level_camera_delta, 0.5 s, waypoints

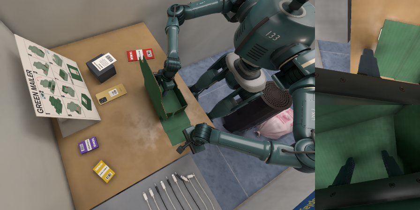R 73 750 431, -16 99 -7, -39 0 92, 59. L 203 743 128, 0 100 0, -38 0 93, 0. Base. Camera 766, 7 91 41, 100 -7 0

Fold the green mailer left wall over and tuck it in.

R499513501501500499501 L497515501500500500501 B500500500
